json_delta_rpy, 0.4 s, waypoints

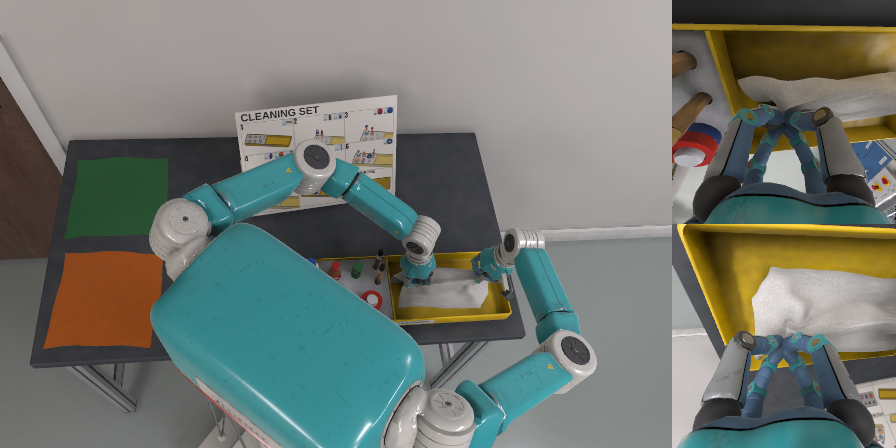R 531 -208 878, -2 17 -99, 6 98 17, 0, tips 0 -9 120, 6 0 118, 0 4 118, -7 0 119. L 416 -85 877, 4 -15 -99, 100 -6 5, 3, tips 0 9 120, 10 0 120, 0 -8 120, -5 0 118. Base. Camera -219 -175 2167, 43 23 -87, 59 -80 8

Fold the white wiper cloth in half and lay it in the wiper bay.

{"right": {"position": {"x": 16.6, "y": 14.4, "z": -20.0}, "rotation": {"roll": 0.1, "pitch": -0.3, "yaw": 0.1}, "thumb": {"thumb_x": 0.0, "thumb_y": 25.8, "thumb_z": -21.1}, "index": {"index_x": -32.1, "index_y": 0.0, "index_z": -32.6}, "middle": {"middle_x": 0.0, "middle_y": -29.2, "middle_z": -30.4}, "ring": {"ring_x": 33.5, "ring_y": 0.0, "ring_z": -34.7}}, "left": {"position": {"x": 16.3, "y": 14.7, "z": -19.6}, "rotation": {"roll": 3.0, "pitch": -3.6, "yaw": 0.4}, "grip": 0.00, "thumb": {"thumb_x": 0.0, "thumb_y": -14.0, "thumb_z": -9.7}, "index": {"index_x": -23.2, "index_y": 0.0, "index_z": -15.8}, "middle": {"middle_x": 0.0, "middle_y": 21.9, "middle_z": -16.5}, "ring": {"ring_x": 19.3, "ring_y": 0.0, "ring_z": -14.0}}}
